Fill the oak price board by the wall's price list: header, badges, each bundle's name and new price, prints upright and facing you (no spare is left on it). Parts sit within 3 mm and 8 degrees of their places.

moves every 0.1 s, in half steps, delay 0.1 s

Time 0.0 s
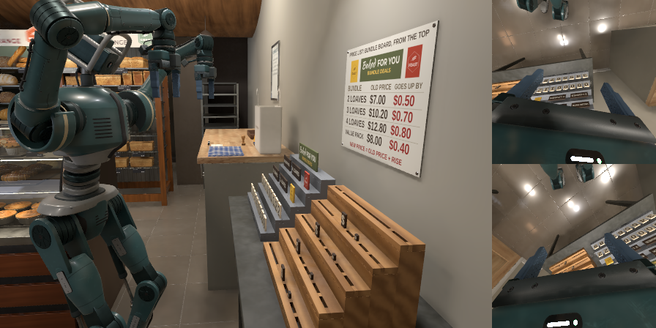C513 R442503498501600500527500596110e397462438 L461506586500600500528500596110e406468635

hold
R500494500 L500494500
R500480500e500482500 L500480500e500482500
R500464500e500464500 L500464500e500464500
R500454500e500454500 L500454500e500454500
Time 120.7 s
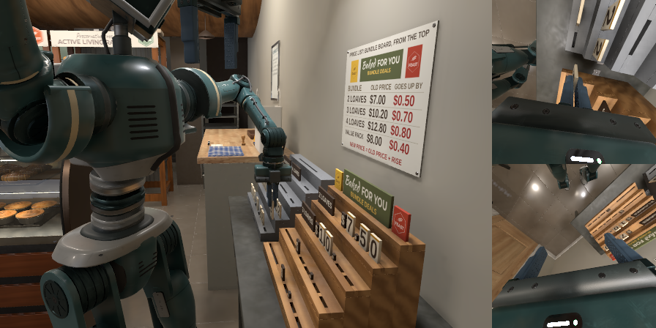C513 R489490381501600500541500591110e440450325 L524588487500600499600500509004e496498548

L532460405499500497500
L533462403498500495500
L535464402497500492500e571580431
L535466402495500492500
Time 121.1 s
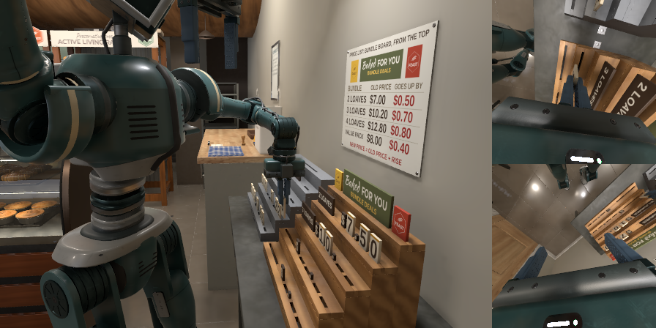C513 R489490381501600500541500591110e440450325 L530579466502600498600499509004e509519539

L534470400493500491500
L534474400494500489500
L534476400494500489500
L536478400493500491500
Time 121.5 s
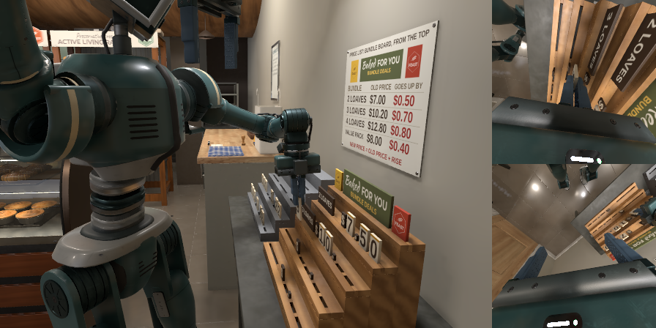C513 R489490381501600500541500591110e440449325 L538572445508599494599492509004e523532521

L535482398494500493500
L535484398496500494500
L534488400
L531494407497500497500
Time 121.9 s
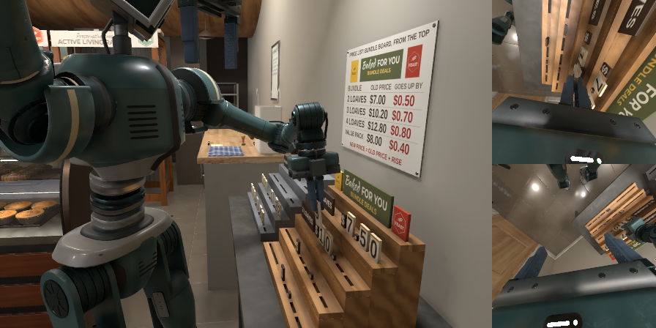C513 R489490381501600500541500591110e440449325 L546568423513599491599488510004e533536499

L525508422
L518522441
L512540464
L506550483
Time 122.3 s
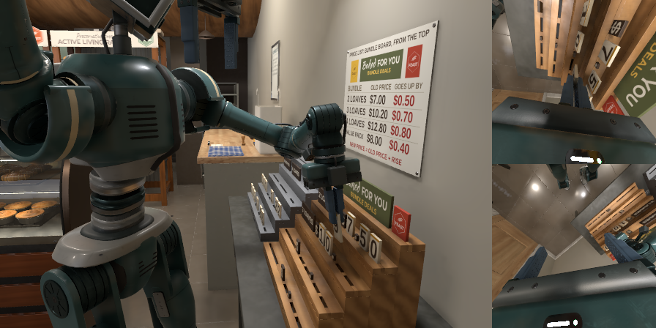C513 R489490381501600500541500591110e440449325 L551569406515598490599486510004e536537483

L503542497
L500526500
L500512500
L500504500
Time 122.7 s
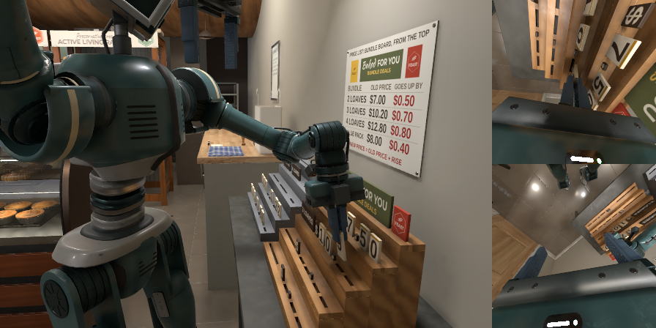C513 R489490381501600500541500591110e440450325 L552578403515598489599486510004e534540482

hold
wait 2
L500502500
L500508500
L500512500502502501500
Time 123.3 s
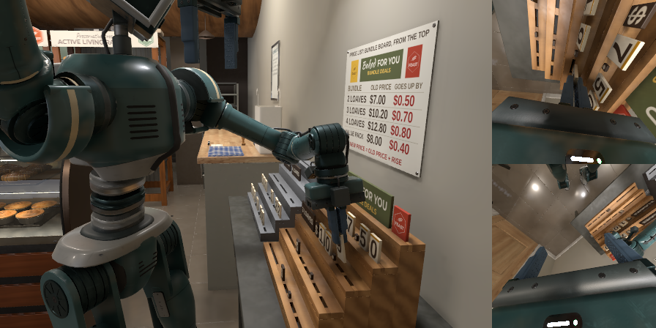C513 R489490381501600500541500591110e440450325 L552579403515598489599486510004e534541482

L500512500
L500510500
L500512500
L500512500501500498500
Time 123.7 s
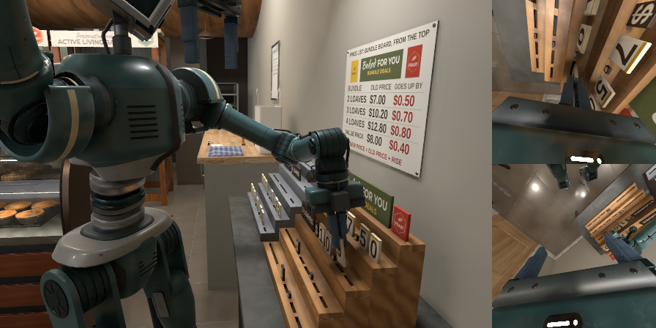C513 R489490381501600500541500591110e440450325 L552581403514598490599486509004e534541482

L498510499
L498508499
L496506500
L493504502
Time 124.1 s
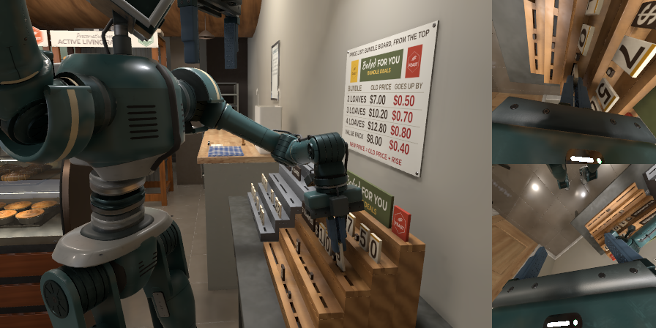C513 R489490381501600500541500591110e440450325 L552583403515598490599485509004e533542482

L492506503500500504500
L498504506501500509500
L500508506504500512500
L501510503508500514500
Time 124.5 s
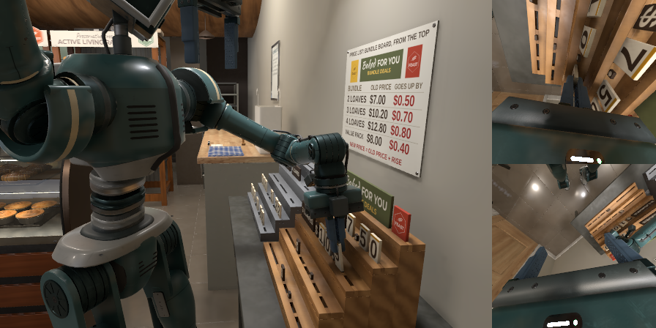C513 R489490381501600500541500591110e440450325 L551584404512599490599488509004e533543482

L502512501510500512500
L503512499510500512500
L503510499510500512500
L503510499508500507500
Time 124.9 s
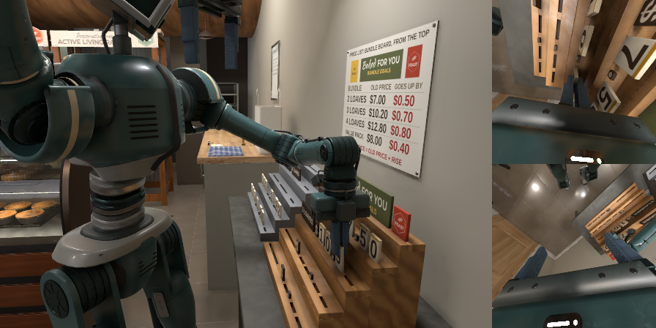C513 R490490381501600500541500591110e440450325 L552585403504600496600496509004e533542479

L503510499505500504500
L503508499503500503500
L503504499
hold
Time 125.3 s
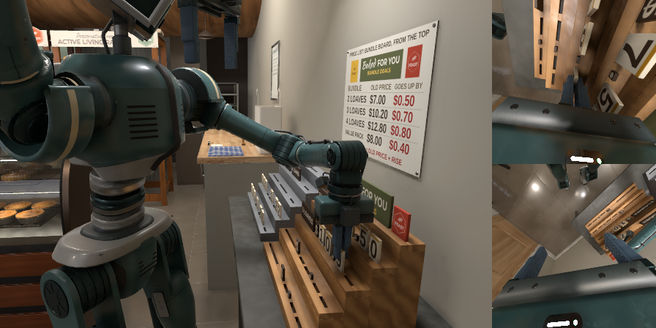C513 R489490381501600500541500591110e440450325 L553587403500600499600500509004e534542475

L500504500500500500500
hold
L500500500
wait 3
L500500500500500500517
hold
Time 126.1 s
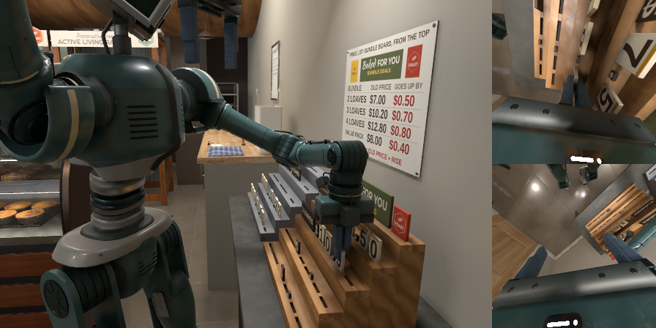C513 R489490381501600500541500591110e440450325 L553587403500600499600500509005e534542475

hold
hold
hold
L502492501
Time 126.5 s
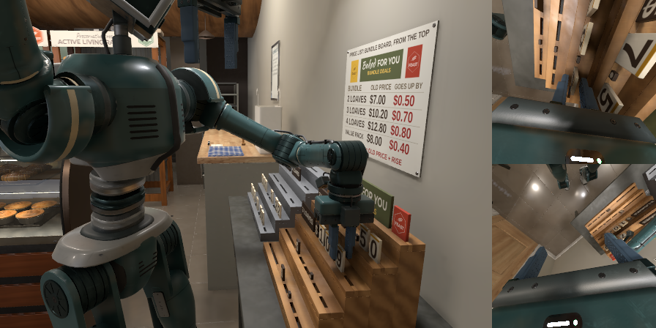C513 R489490381501600500541500591110e440450325 L553587403500600500600500509021e534542475

L500482504
L498468521
L496458544
L493462570e510470570
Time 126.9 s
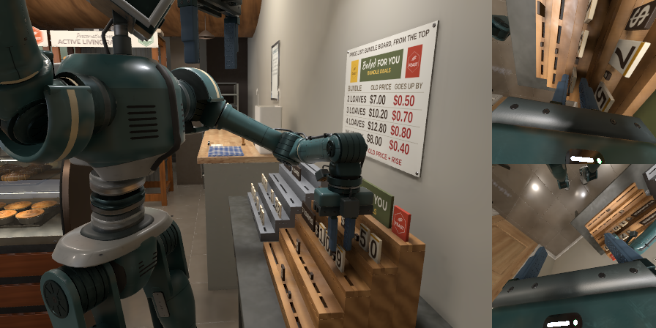C513 R489490381501600500541500591110e440450325 L552582406500600499600500508021e534541477

L490474593e503468593
L490484605
L486486610
L486488610
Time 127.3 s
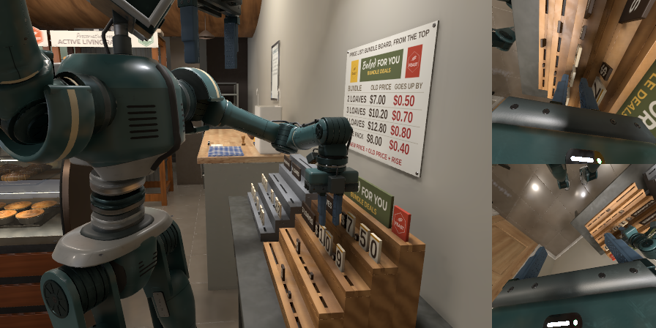C513 R489490381501600500541500591110e440449325 L550576426501600499600499509021e534535495

L486490610
L486492610
L485492612
L486494610
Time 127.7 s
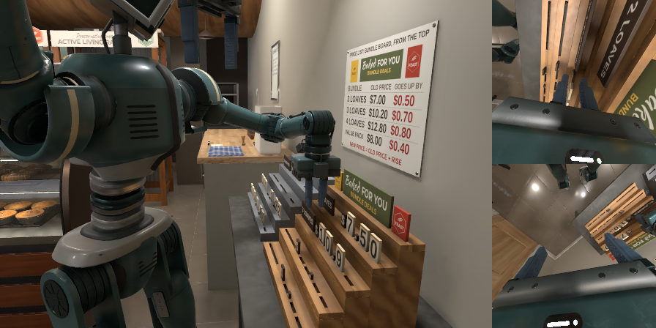C513 R489490381501600500541500591110e440450325 L547574450500600499600500509021e526530518

L484496609
L484498609
L484500609
L484500609
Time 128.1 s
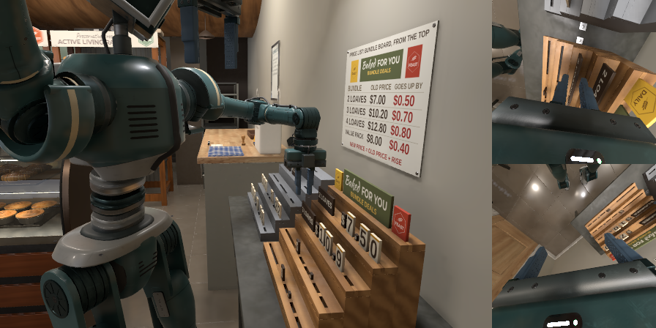C513 R489490381501600500541500591110e440450325 L544573474500600499600500509021e511517538

L482502609
L482504609
L482506609
L482506609
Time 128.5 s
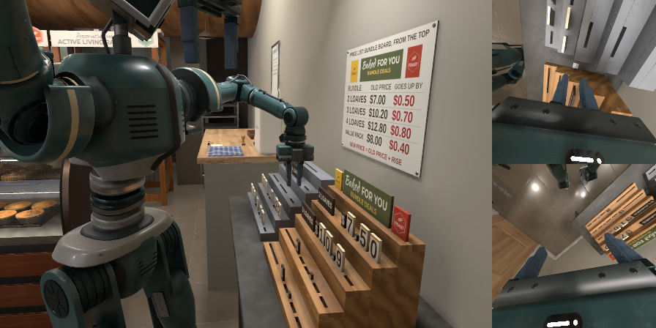C513 R489490381501600500541500591110e440449325 L540574497500600499600500508021e493497549

L481508611
L480510608e444456500
L480512608e451470500
L480514608
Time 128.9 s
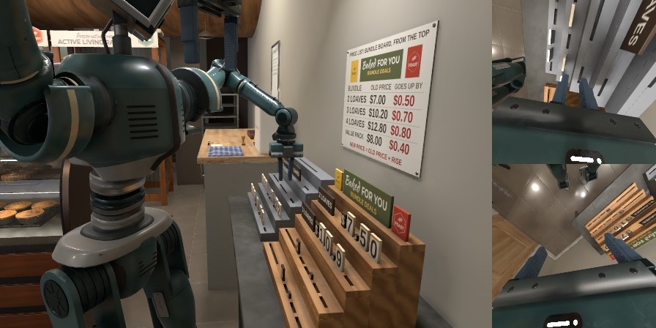C513 R489490381501600500541500591110e440450325 L536576521500600499600500509021e479483550

L480516608
L479518605
L478518607
L478520607
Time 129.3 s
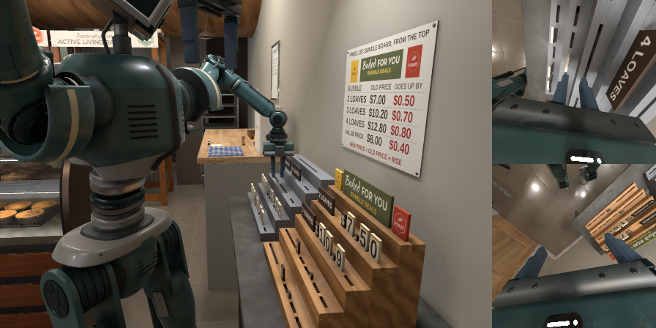C513 R489490381501600500541500591110e440449325 L531579544500600500600500509021e472479550

L479522605
L479522601
L478524597501500498500
L481524583
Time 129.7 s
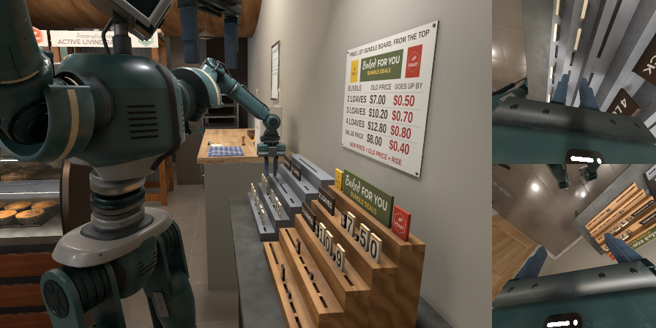C513 R489490381501600500541500591110e440449325 L526584567500600500600500509021e469482551

L486524565
L491520541
L495514524
L498506512
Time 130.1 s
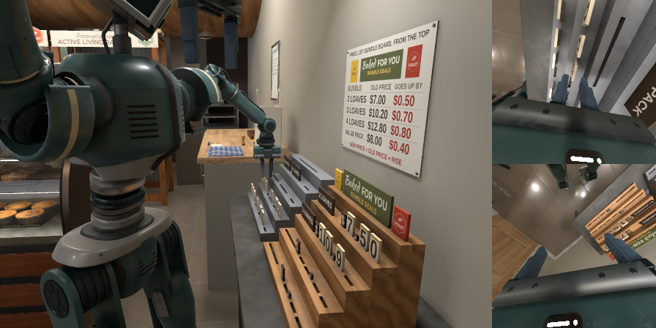C513 R489490381501600500541500591110e440449325 L523589579501600500600499508021e470487552

hold
L500500500
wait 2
L500512500
L500524500
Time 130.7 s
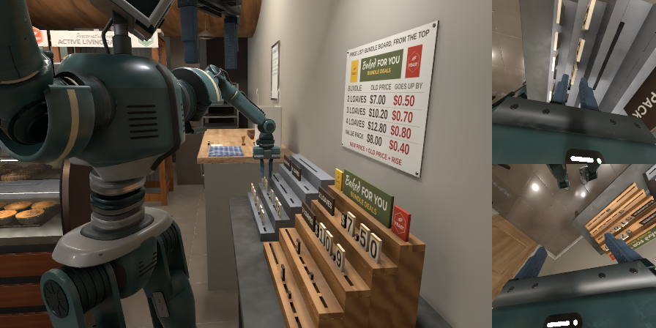C513 R489490381501600500541500591110e440449325 L523589580501600500600499509021e471488552

L500532500501498503500
L500534500
L500528500
L500516500500500500478
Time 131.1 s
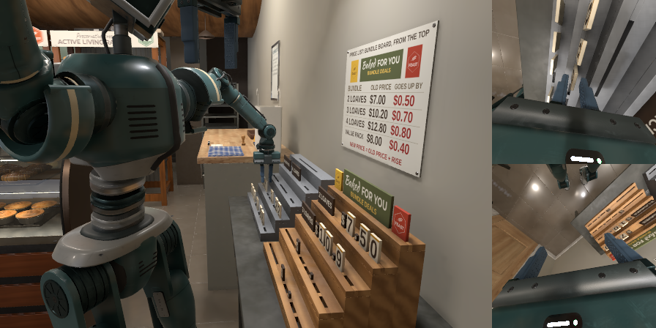C513 R489490381501600500541500591110e440449325 L523595580500600501600500509021e474491553

L500508500
L500506500
hold
hold
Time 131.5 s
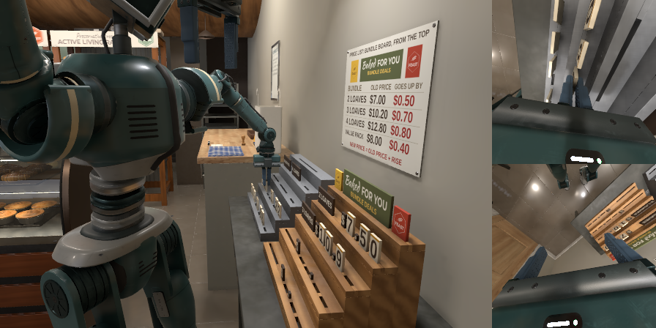C513 R489490381501600500541500591110e440449325 L523598580500600501600500509005e475492553

hold
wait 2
L500490500
L501476498
L501454492
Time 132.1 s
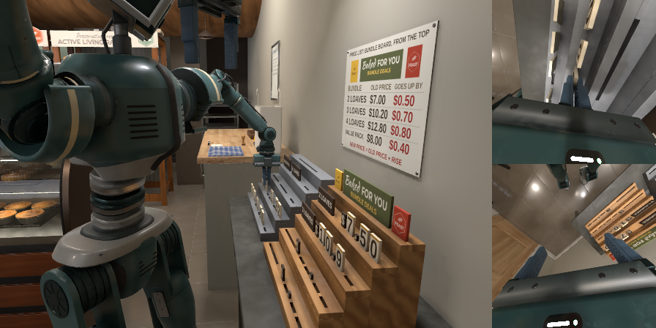C513 R490490381501600500541500591110e440449325 L523596580500600501600500509004e475492553

L501440481
L504442455
L511456427
L514466407
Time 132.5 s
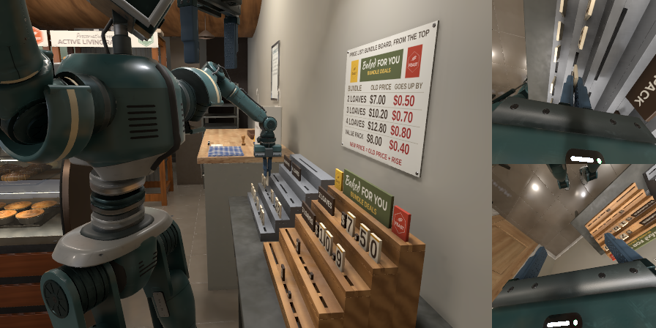C513 R489490381501600500541500591110e440449325 L524585573500600501600500509004e469485552

L516472397
L515476392
L516478391
L516478391
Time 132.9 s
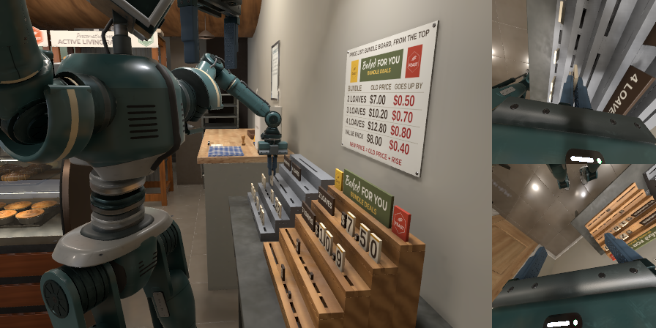C513 R489490381501600500541500591110e440449325 L528579551500600501600500509004e469478550

L516478391
L516480391
L516482391
L516484391
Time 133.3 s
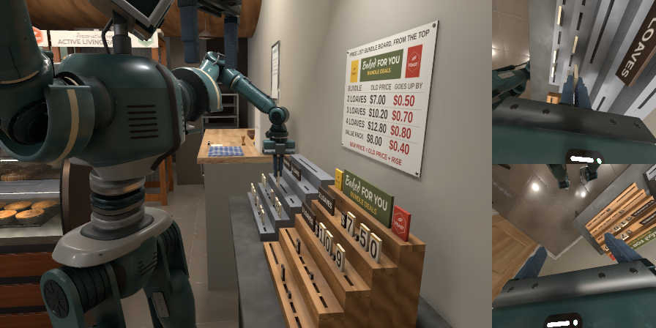C513 R489490381501600500541500591110e440449325 L531574527500600501600500509004e473477549

L519484389499500497500
L519484389498500495500
L519484389495500496500
L519486389495500496500
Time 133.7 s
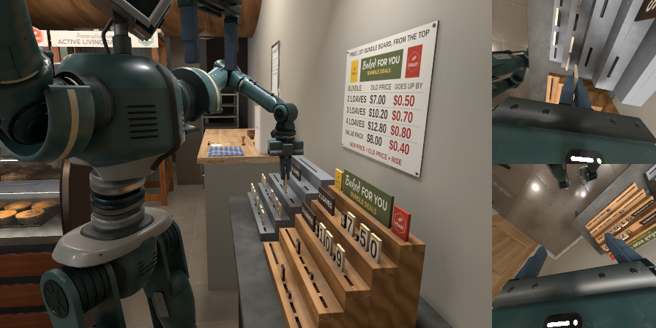C513 R489490381501600500541500591110e440449325 L535571503502600500600498509004e482483549

L519488388496500494500
L517490387496502494500
L519490389496500494500
L519490389496500494500
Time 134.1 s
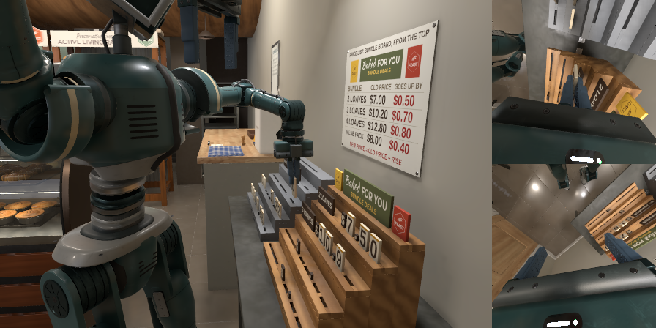C513 R489490381501600500541500591110e440449325 L539568479506600496599495509004e498501547

L519492388495500492500e587606424
L520494386
L520494386496500494500
L517496387496502494500
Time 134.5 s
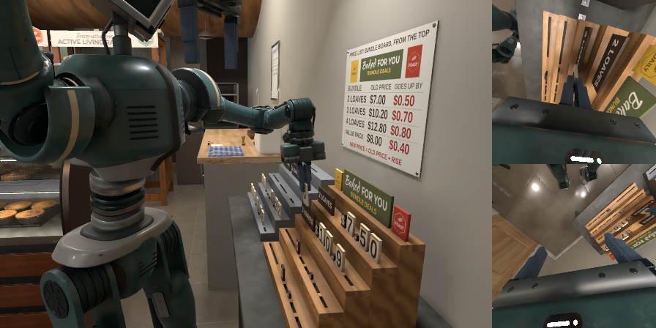C513 R489490381501600500541500591110e440450325 L543567454510599494599491509004e517525532

L517496387496502494500
L517498387496500494500e551522393
L517498387e547502398
L517500389e539498397
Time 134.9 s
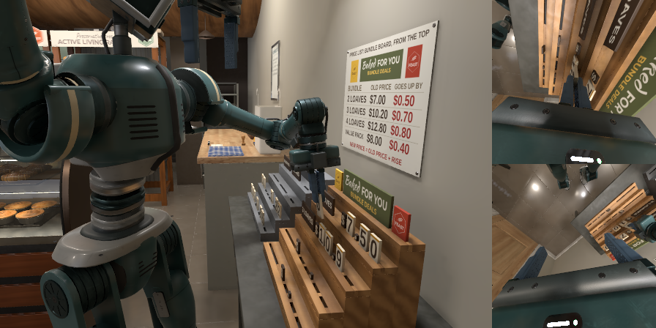C513 R489490381501600500541500591110e440450325 L547566430514599491599487509004e530534509

L517500389
L517502389496500499500
L515506392
L514514407
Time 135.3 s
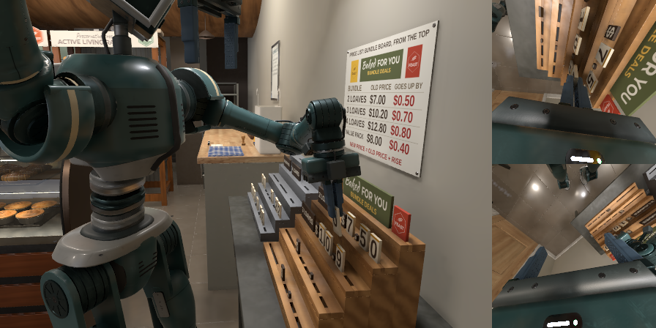C513 R489490381501600500541500591110e440450325 L551566406514598491599486510004e537534485

L511524425
L509542454
L505554476
L503546493
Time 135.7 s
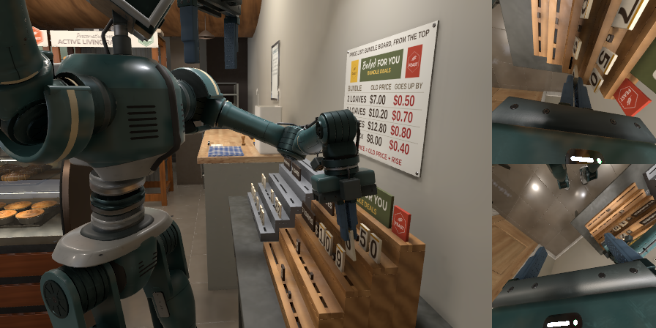C513 R489490381501600500541500591110e440450325 L553573392515598490599486510004e536535470

L501530498500500500500
L499516502
hold
hold
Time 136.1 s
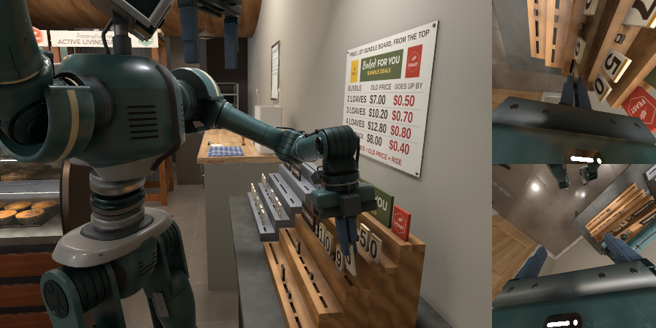C513 R489490381501600500541500591110e440450325 L553578392515598490599486509004e535538470

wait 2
L500502500
L500506500
L500510500
L500512500
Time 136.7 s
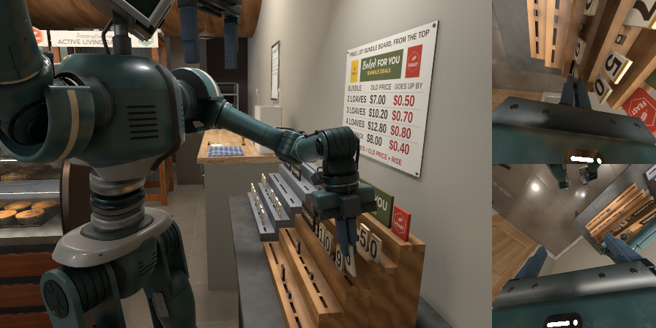C513 R489490381501600500541500591110e440450325 L553579392515598490599486510004e535539470

L500512500500502500500
L500512500
L500512500
L500510500
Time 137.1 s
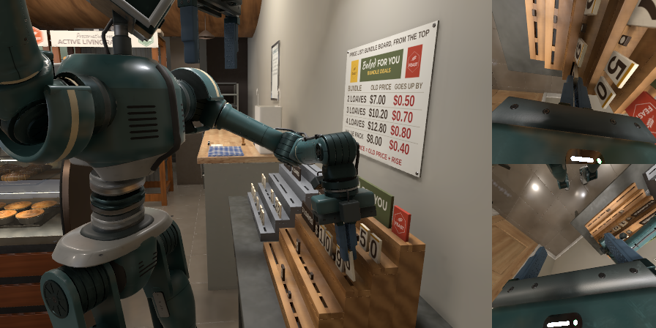C513 R489490381501600500541500591110e440450325 L553582392515598490599486509004e534540470

L498508499
L496506500
L491504501
L492506503503500503500
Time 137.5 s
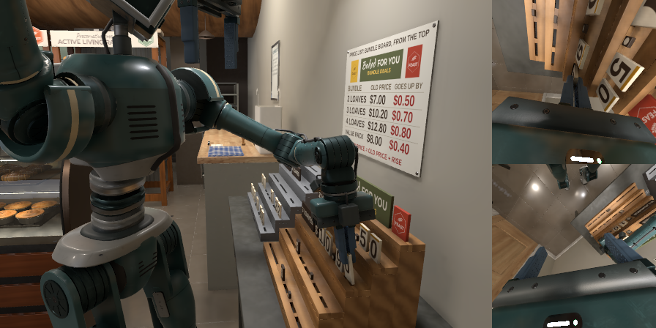C513 R489490381501600500541500591110e440450325 L552583392515598490599486509004e534540470

L498504506503500508500
L500508506504500512500
L501510503508500514500
L503512499510498514500
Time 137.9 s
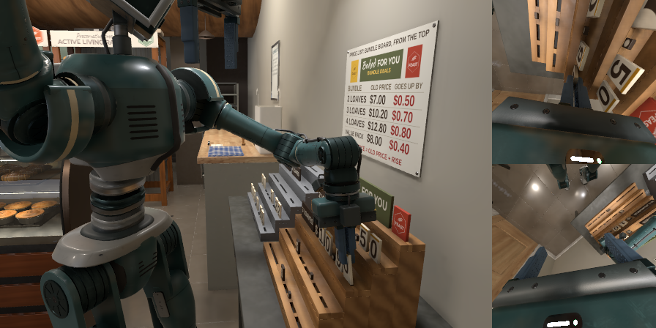C513 R489490381501600500541500591110e440450325 L553584392510599492599490508004e534540470

L503512499510498512500
L503508499509500510500
L503508499508502507500
L503510499504500506500
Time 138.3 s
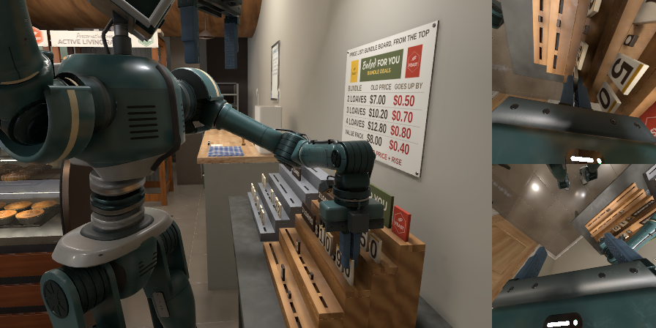C513 R489490381501600500541500591110e440450325 L553586391503600498600498509004e534539465

L503508499503500503500
hold
hold
L500502500500500500517
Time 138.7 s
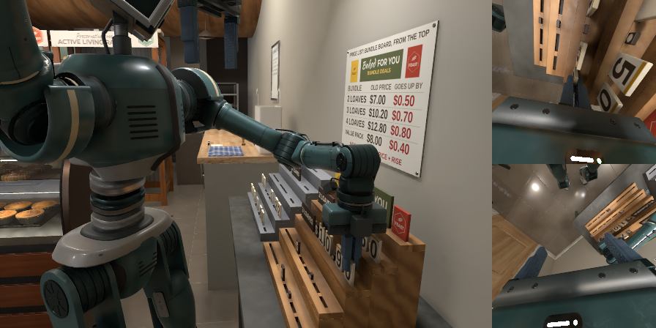C513 R489490381501600500541500591110e440450325 L554587391500600500600500508004e533539463

hold
hold
hold
hold
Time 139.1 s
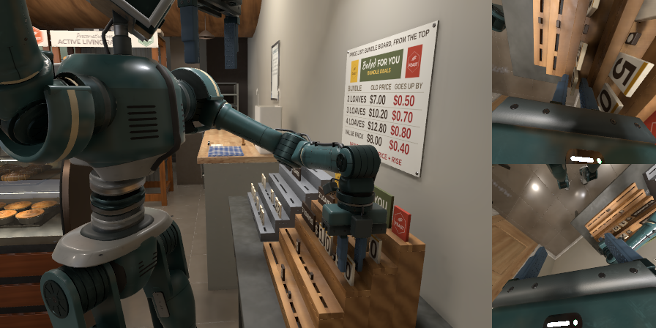C513 R489490381501600500541500591110e440450325 L554587391500600500600500508021e533539463

L500490500
L500480504
L502466518
L500456534
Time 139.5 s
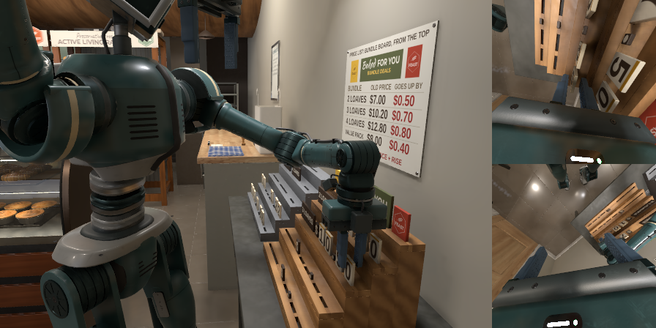C513 R489490381501600500541500591110e440450325 L554584392500600500600500508021e534539463

L498458561
L500466585e513482584
L498472600e513470601
L499476604e503474604
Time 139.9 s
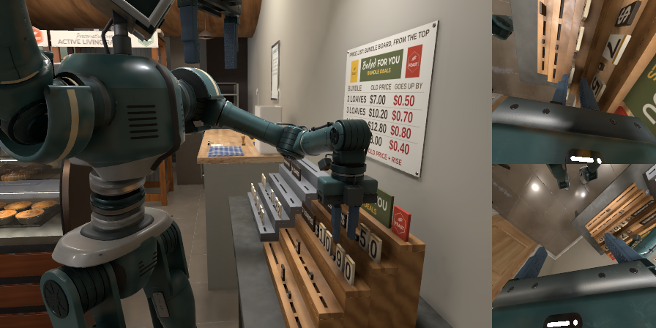C513 R489490381501600500541500591110e440449325 L554576406501600500600499509021e536536476

L498478606
L498480606
L498480606
L498482606
